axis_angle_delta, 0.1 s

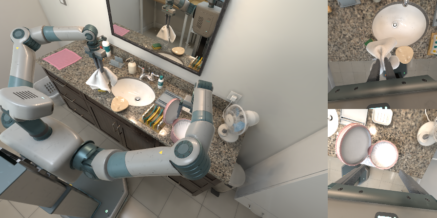R 509 -513 253, 0 0 -100, 0 -100 0, 128. L 587 180 253, 0 0 -100, 1 -100 0, 17. Base. Camera -23 -524 984, 58 19 -80, 44 -89 10

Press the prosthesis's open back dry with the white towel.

right position: 0.0 0.0 0.0
left position: 0.0 0.0 0.0; rotation: -0.76 -0.07 -0.64 0.1; gripper: 0.9
base: 0.0 0.0 0.0
